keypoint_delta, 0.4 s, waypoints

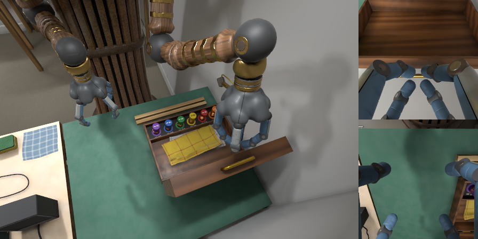R -268 717 435, 4 100 -8, 91 -7 -40, 130, tips 0 -75 179, 74 0 179, 0 75 179, -74 0 179. L 216 511 220, 15 91 -39, 43 30 85, 21, tips 0 21 176, 20 0 175, 0 -20 175, -18 0 175. Camera 922, 8 87 49, 100 -9 0

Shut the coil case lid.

R460505505493500501502501497t500500500i500500500m500500500r500500500 L513499462500504511496503502t500503502i504500503m500496503r495500503
